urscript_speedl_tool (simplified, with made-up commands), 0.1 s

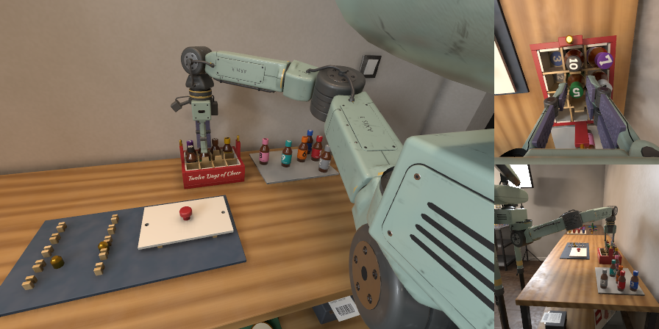R -128 308 656, 0 100 0, -17 0 99, 30. Base. Camera 418, 2 50 87, 100 -3 0

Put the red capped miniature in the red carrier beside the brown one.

speedl(in_tool([0.000, 0.000, -0.115, 0.00, 0.00, 0.00]), a=5)
rq_move(191)
set_base([0.000, 0.000, 0.00])
